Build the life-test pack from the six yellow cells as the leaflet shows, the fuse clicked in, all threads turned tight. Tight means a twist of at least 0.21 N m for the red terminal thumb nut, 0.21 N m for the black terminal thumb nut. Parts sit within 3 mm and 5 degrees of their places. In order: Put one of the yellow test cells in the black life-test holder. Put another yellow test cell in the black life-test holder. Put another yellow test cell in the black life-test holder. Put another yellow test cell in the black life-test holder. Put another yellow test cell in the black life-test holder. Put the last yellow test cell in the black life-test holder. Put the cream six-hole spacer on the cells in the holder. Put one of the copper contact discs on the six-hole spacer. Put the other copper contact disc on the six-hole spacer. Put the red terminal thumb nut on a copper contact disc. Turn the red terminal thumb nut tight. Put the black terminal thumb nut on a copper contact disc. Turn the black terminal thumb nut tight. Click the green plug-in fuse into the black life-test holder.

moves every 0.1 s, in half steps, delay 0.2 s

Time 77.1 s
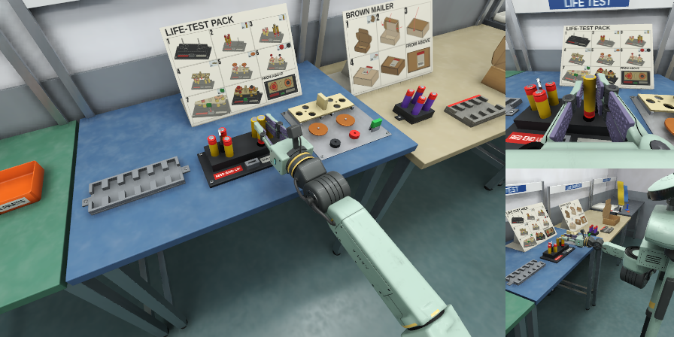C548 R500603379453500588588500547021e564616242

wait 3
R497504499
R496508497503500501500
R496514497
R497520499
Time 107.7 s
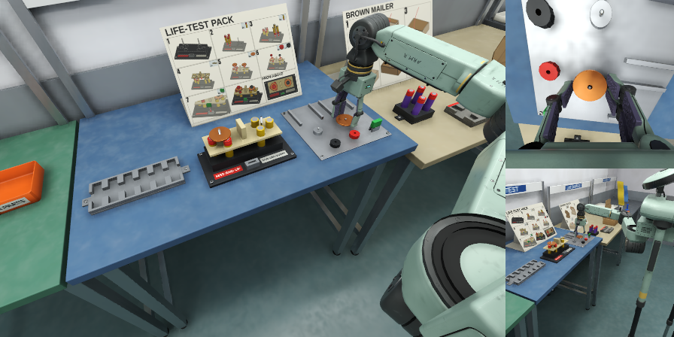C548 R564623412500600500448500585057e612573337

hold
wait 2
R492486497500498500500
R481472494500496500500
R465456488500490500500
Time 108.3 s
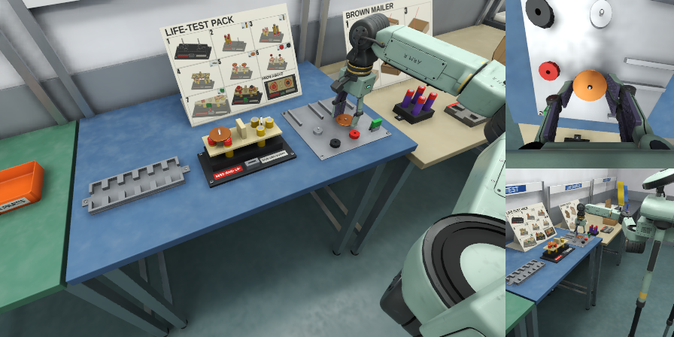C548 R564622412500600500448500585056e613573336

R446448482498484501500
R433442477498480501500
R425440475500476500500
R421440472500474500500
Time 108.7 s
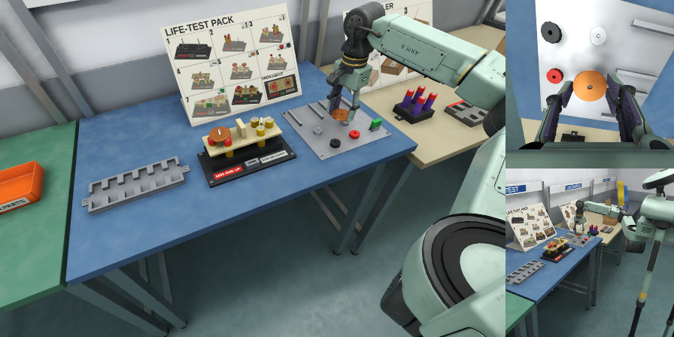C548 R559616410500600500444500583056e610569338

R421442470500474500500
R416448470500474500500
R414458471500476500500
R412470470498476501500
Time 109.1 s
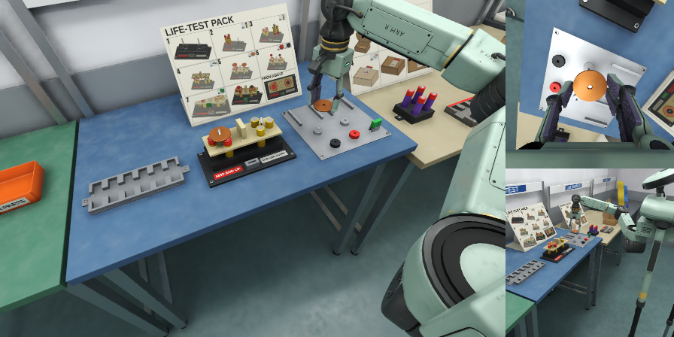C548 R541602404500600500428500569056e602562341

R408480467498476501500
R406492468500476500500
R406498468500476500500
R414502471501478502500
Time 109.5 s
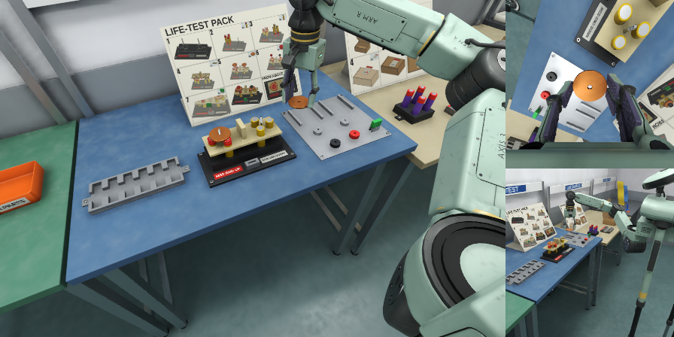C548 R524595398500600500418500557056e592558346

R425504475501480502500
R446508480500486500500
R467508487498490501500
R483506493
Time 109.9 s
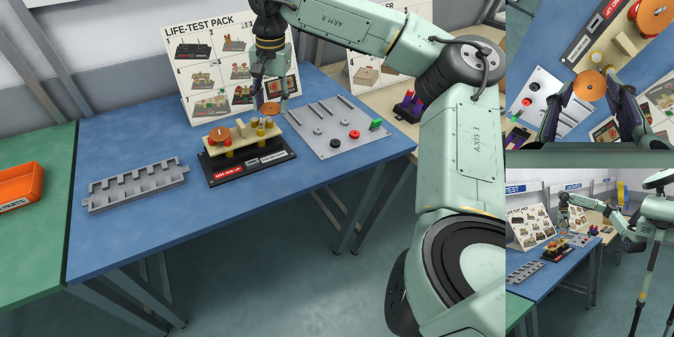C548 R503595391500600500408500540056e580558351

hold
hold
hold
hold
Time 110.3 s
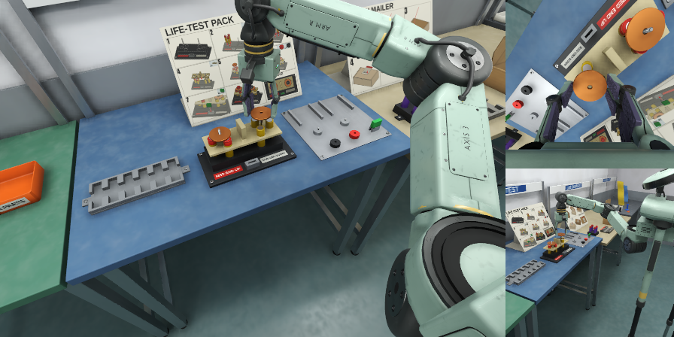C548 R498596389500600499407500536056e577558352

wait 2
R500502500
R500506500503500501500
R500512500
R500516500
R500518500
R500520500
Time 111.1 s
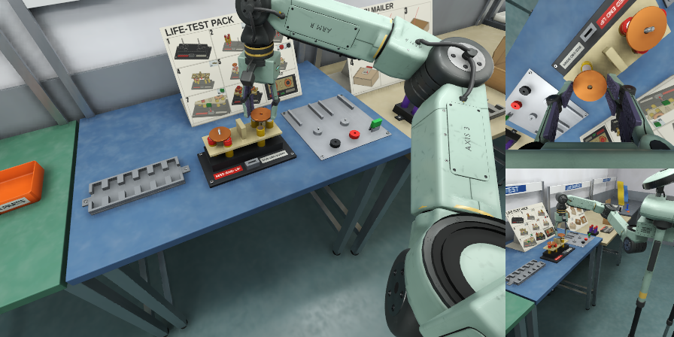C548 R498598389500600501407499536056e578559352

R500520500
R500516500
hold
hold
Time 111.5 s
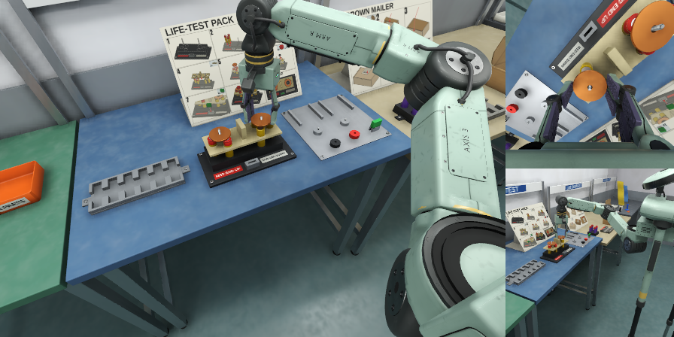C548 R498602389500600500407499536056e579561353

hold
R500502500500500500510
R500502500500500500507
hold
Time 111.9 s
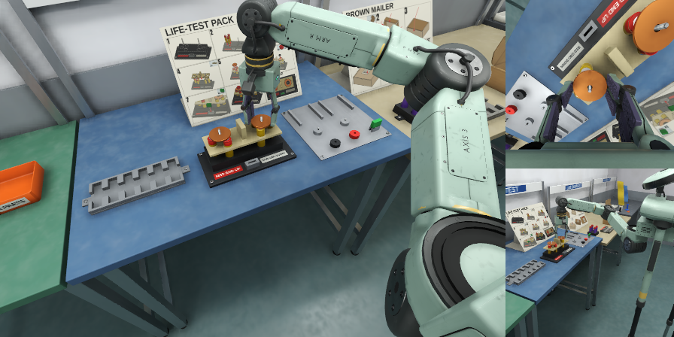C548 R498603389500600501407499536056e579561353

hold
hold
hold
R503484501
R510468502500498500476
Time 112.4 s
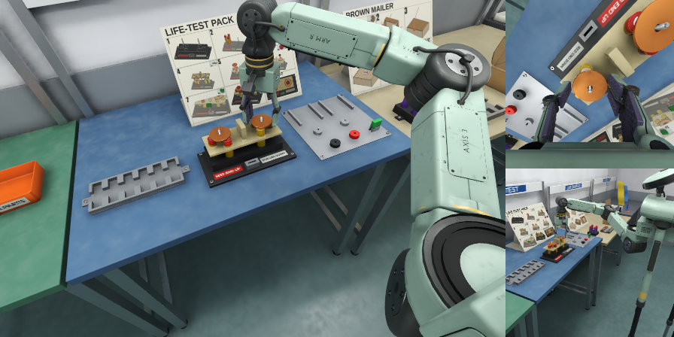C548 R498603389500600501407499536063e579562353

R526460503500494500500
R544468503500490500500
R567478505500488500500
R586488507500488500500
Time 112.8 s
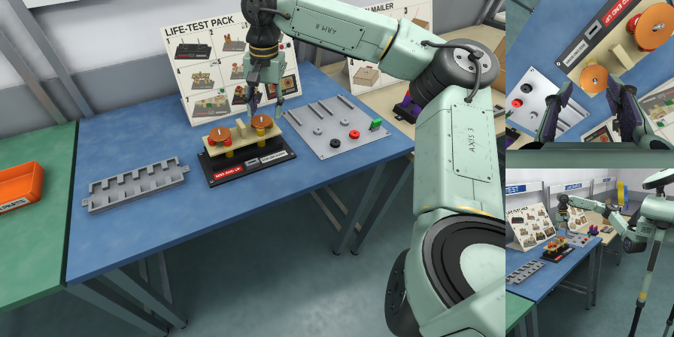C548 R501598389500600501406499534058e580559352

R596496509500486500500
R597502510499486498500e566506467
R597510510499486498500e566488457
R593520508497486499500e563494456
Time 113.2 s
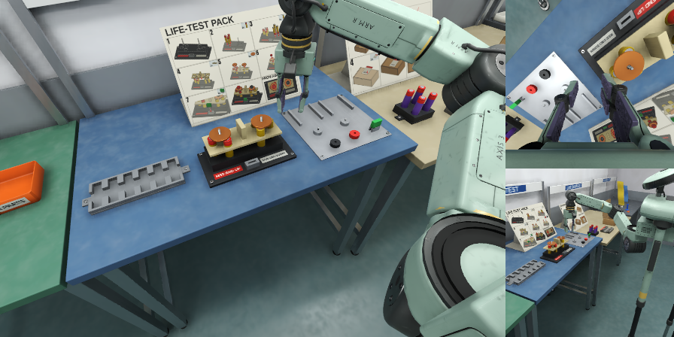C548 R520595391499600501403499524039e593560346

R593532508499486498500
R589544508500486500500
R585548509500486500500e554516460
R586550507499486498500e548504456
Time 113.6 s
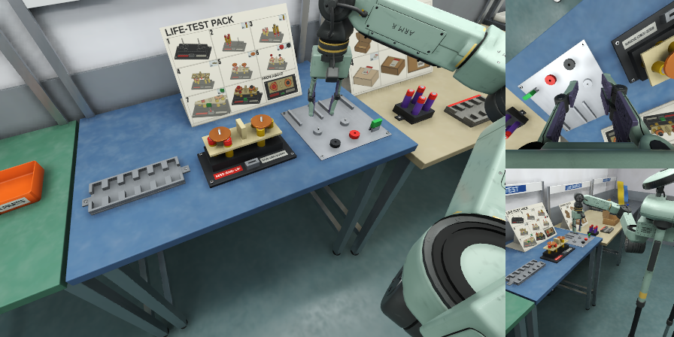C548 R541600393500600501401500513039e607561337

R581548507499488498500e543512461
R575546508500488500500e538524468
R563538505500490500500
R548530503500492500500
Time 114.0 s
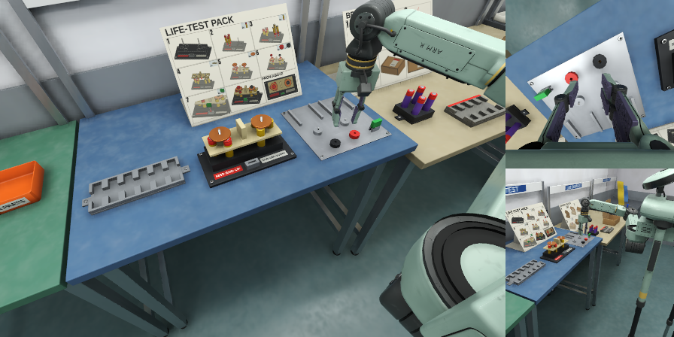C548 R558611394500600500400500503039e617564329

R526516503
hold
R500500500
hold
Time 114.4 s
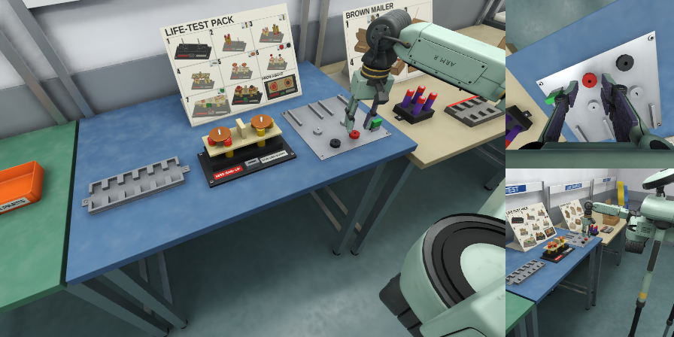C548 R567616395499600500400499498039e622569325

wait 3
R500510500
R500522500499500498500
R500528500
R500528500
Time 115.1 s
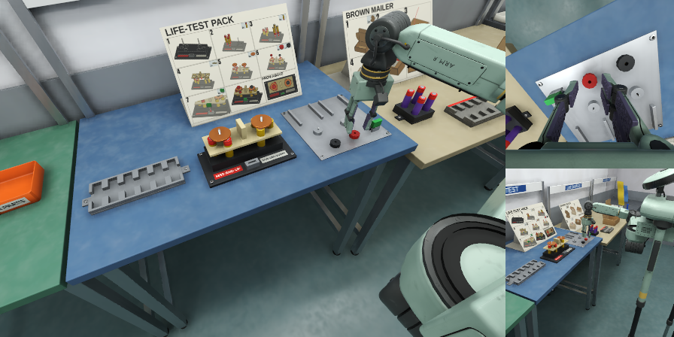C548 R567617395500600500400500499039e623569325

R500526500
R500520500
R500510500
hold
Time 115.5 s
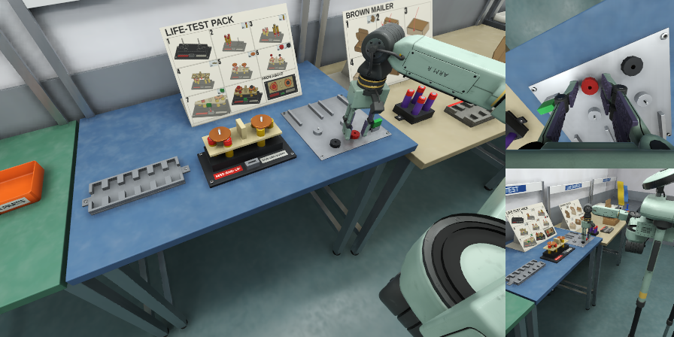C548 R567623395500600500400500499039e623572325

hold
R500500500500500500481
hold
hold
hold
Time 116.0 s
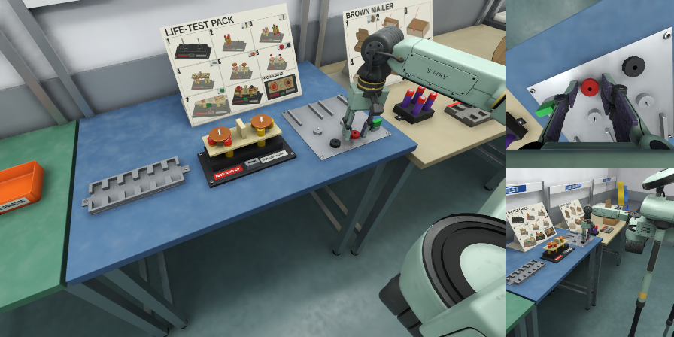C548 R567624395500600500400500499038e623572325

hold
hold
hold
hold
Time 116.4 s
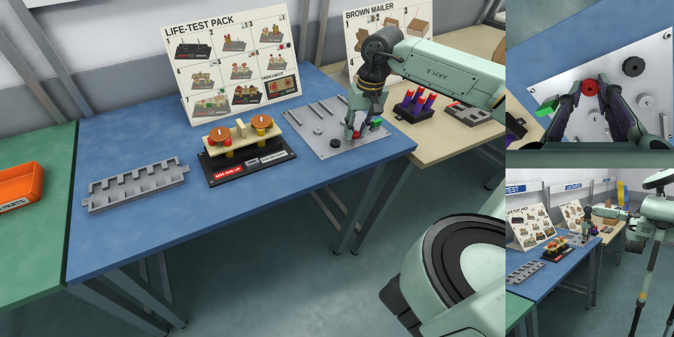C548 R567624395500600500400500499028e623572325

R500500500500500500490
hold
hold
hold
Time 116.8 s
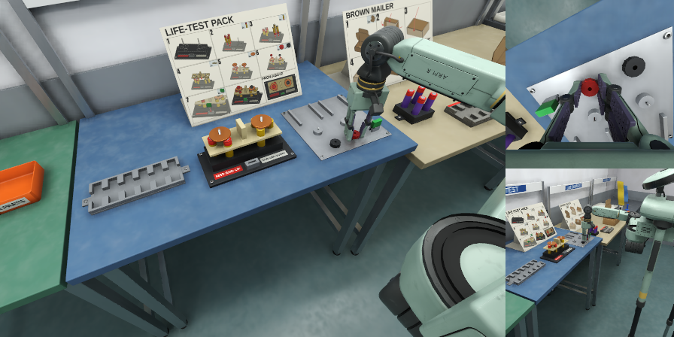C548 R567624395500600500400500499027e623572325

hold
R491484500500498500500
R480468496500494500500
R463454494500490500500
R448444490500486500500
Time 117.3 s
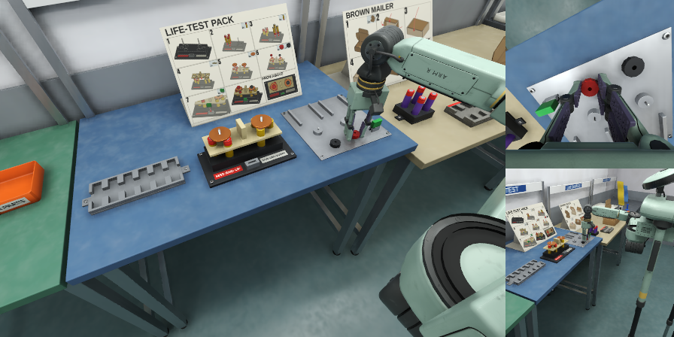C548 R566623395500600500400500498027e623572325

R431438487500482500500
R421434485500478500500
R416432483500476500500
R412436483498476501500
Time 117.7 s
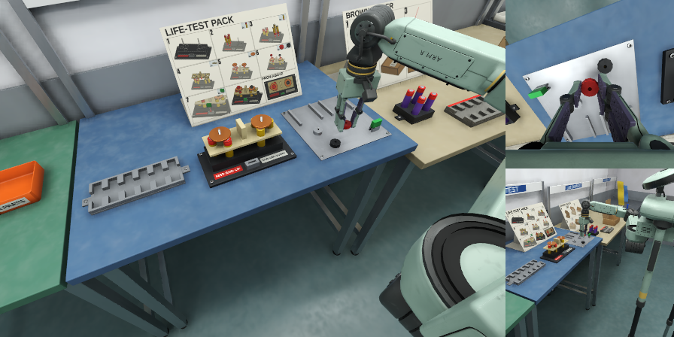C548 R558613393501600500401501490027e618566329

R407448483498478501500
R407462483500478500500
R399476481500476500500
R396488480501476502500
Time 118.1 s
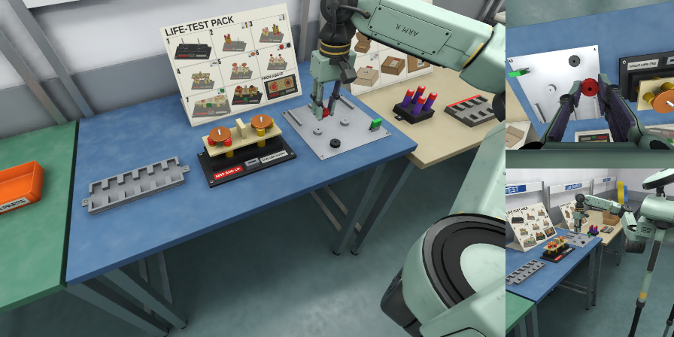C548 R539599390501600500404501473027e607559337

R392496480501476502500
R393500482501478502500
R392500480500478500500e419490531
R394498479500478500500e418490527
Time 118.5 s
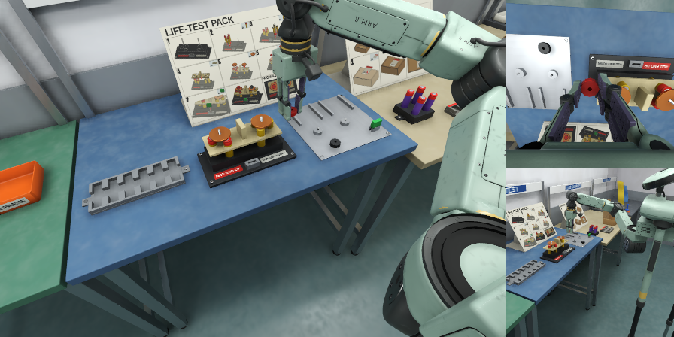C548 R514594385501600500411501454027e592556345

R394494479501476502500e414494525
R397496482501476502500e413494518
R404498482501480502500e418498514
R416500483501482502500
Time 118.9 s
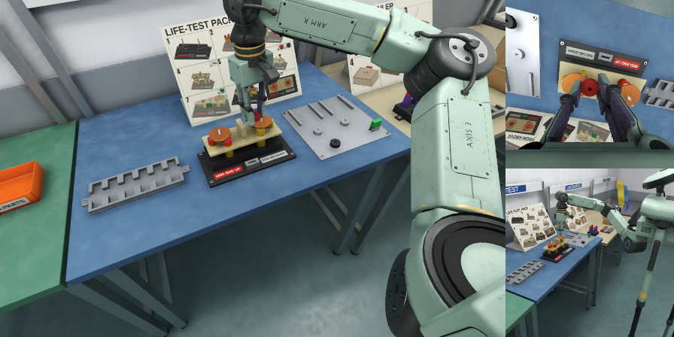C548 R494594381501600500419501442027e573555352

R438506488501486502500
R461508493501492502500
R480506496
hold
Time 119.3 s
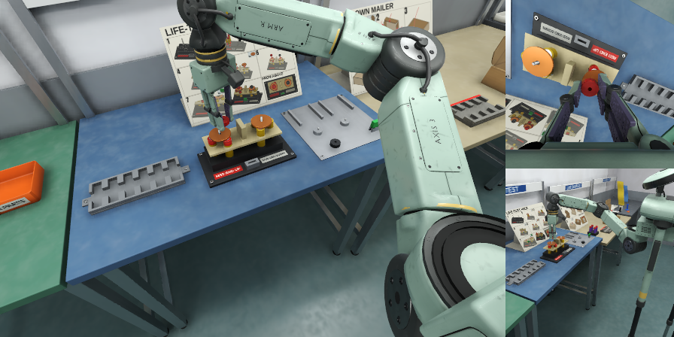C548 R474594378501600500429500430027e557555354

hold
hold
hold
hold
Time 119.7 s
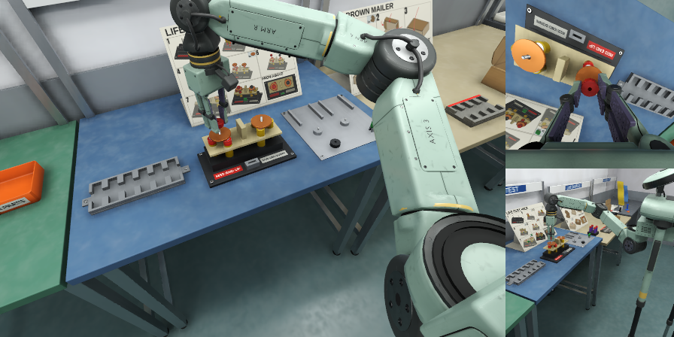C548 R471595377500600500430500429027e556555354

hold
R500502500
R500506500
R501512502
R501514502
R500514500
R500512500
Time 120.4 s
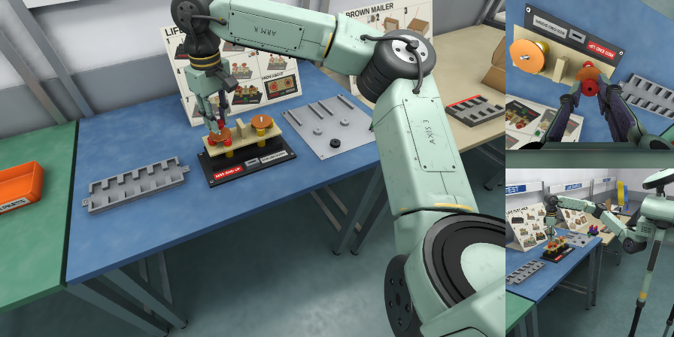C548 R471596377500600500430500429027e556556355

R500512500
R500510500
hold
hold
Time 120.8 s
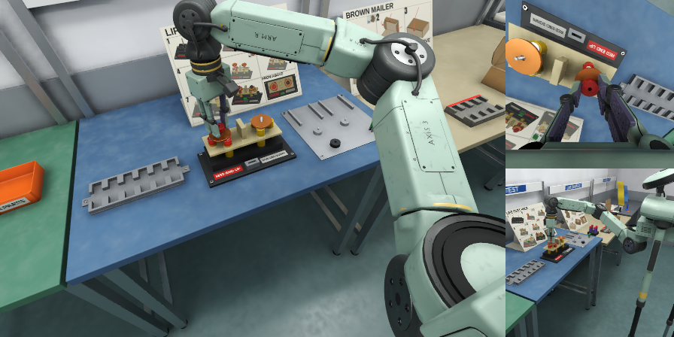C548 R471599377500600500430500428027e556557355

R500502500500542500500
R500502500500586500500
R501502502500604500500
R501502502500604500500
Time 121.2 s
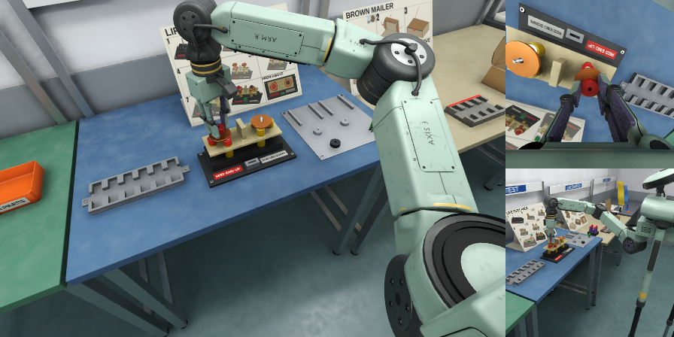C548 R470599377500600500422500437027e556557355

R501502502500606500500
R503502501500604500500e504496498
R503502501500606500500
R503502501500604500500e504502500
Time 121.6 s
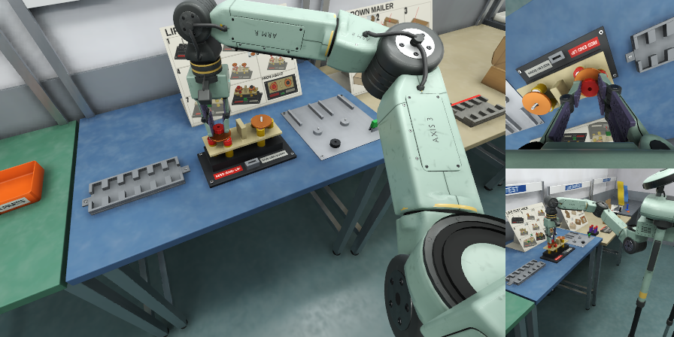C548 R470599377500600500400500509027e557552353

R503502501500606500500e501506502
R503502501500604500500
R503502501500606500500e501502502
R503502501500604500500
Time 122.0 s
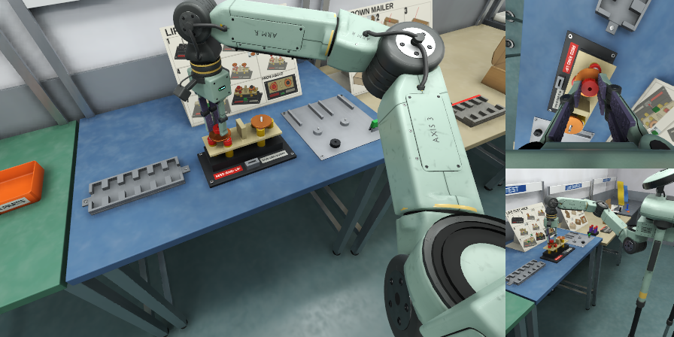C548 R470599377499600500436500577027e557552353

R503502501500606500500e502498499
R503502501499604498500e497508504
R503502501499604498500
R503502501499606498500e503502501
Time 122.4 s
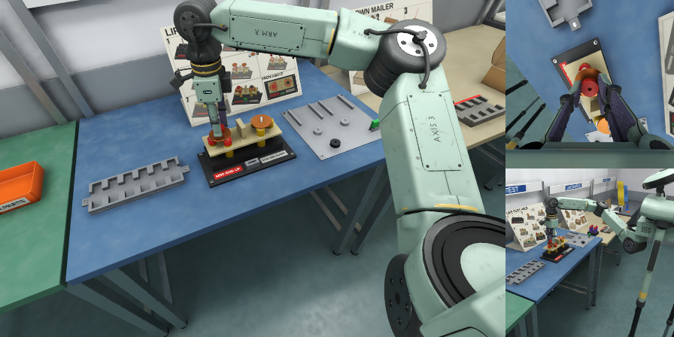C548 R470599377499600500509500600027e557552353

R504502500500606500500e502506504
R504502498500606500500
R502502499497604499500e503506501
R502502499497604499500
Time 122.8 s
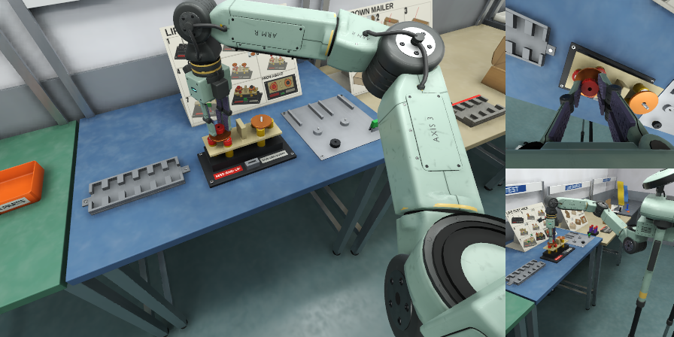C548 R470599377499600501576500564027e557552353

R502502499498606501500e502498499
R502502499500604500500e502508504
R502502499500604500500
R502502499498606501500e501502502
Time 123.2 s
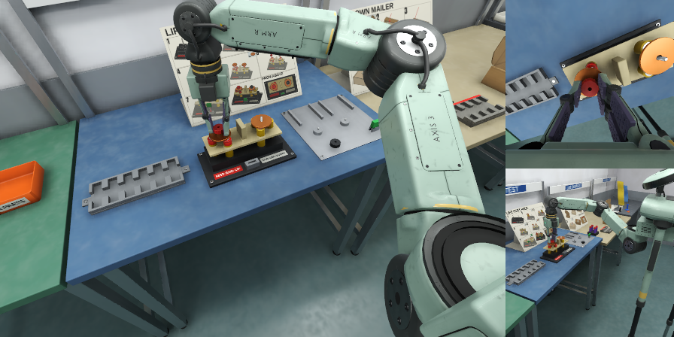C548 R470599377500600500600500502027e557551353

R502502499500604500500e502508504
R502500499500602500500
R502500499498606501500
R502500499500598500500
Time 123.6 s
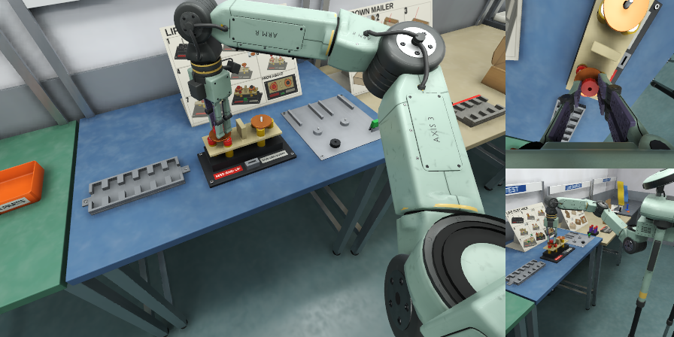C548 R470600377499600500572501431027e557552353

R502500499499562498500
R500500500499522498500
hold
hold
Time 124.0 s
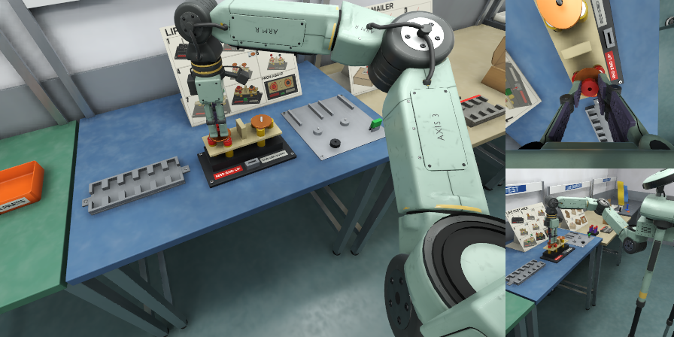C548 R471600377499600500506500400027e557548351

R502500499500498500510
R502500499500500500507
R500500500
hold
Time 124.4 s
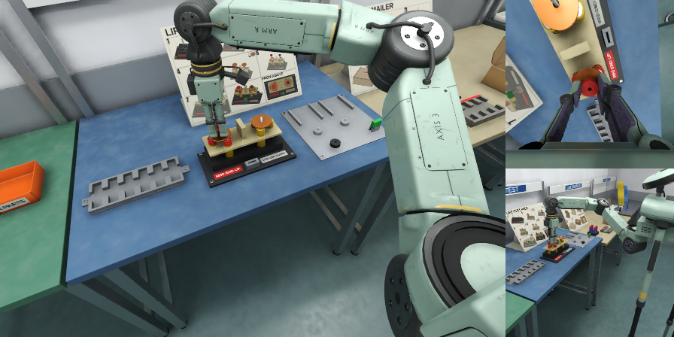C548 R471600377499600500505500400029e557548351

R500500500500492500500
R500500500500452500500
R500500500500412500500
R498500501500392500500
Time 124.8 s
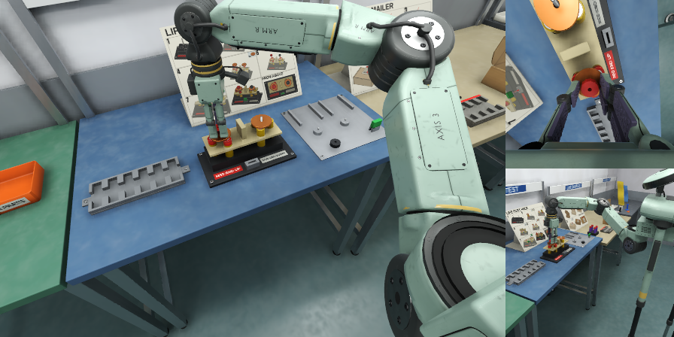C548 R471600377499600500505500400034e557548351

R500502500500390500500
R500500500500388500500e495532513
R500500500500390500500
R500502500500390500500
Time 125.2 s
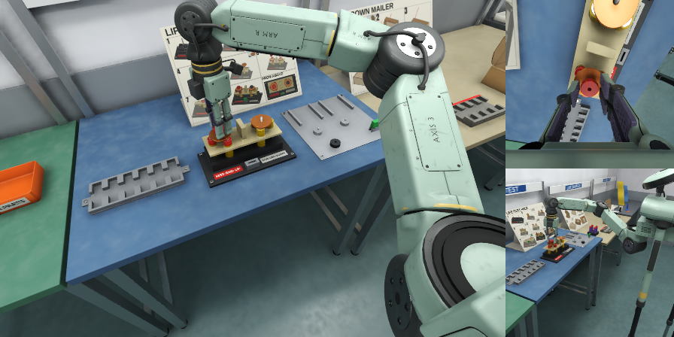C548 R471600377499600500572500430034e557553354

R500500500500386500500
R499500498500386500500
R500500500501390502500
R500502500501388502500
